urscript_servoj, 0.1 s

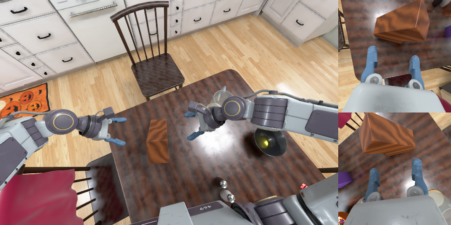R joints 157 42 27 131 14 -28 -81, 324 -113 969, 9 60 -80, 99 -14 0, 72. L joints 150 -1 -17 111 -60 -39 -73, 357 132 970, -8 -59 -80, -99 14 0, 72. Torso joints 480. Base. Head -12 68. Camera 216 -12 1418, 37 -8 -93, -21 -98 0
servoj([2.7334, 0.7411, 0.4720, 2.2878, 0.2381, -0.4876, -1.4066]) # right
rq_move(0) # right
servoj([2.6205, -0.0142, -0.2918, 1.9376, -1.0410, -0.6785, -1.2785]) # left
rq_move(0) # left
set_torso([0.480])
set_base([0.000, 0.000, 0.0000])
set_head([-0.2158, 1.1853])

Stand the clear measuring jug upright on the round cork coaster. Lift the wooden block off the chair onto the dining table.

servoj([2.7377, 0.7448, 0.4796, 2.2876, 0.2525, -0.4941, -1.4046]) # right
servoj([2.6209, -0.0096, -0.2967, 1.9353, -1.0428, -0.6831, -1.2812]) # left
set_head([-0.2129, 1.1858])
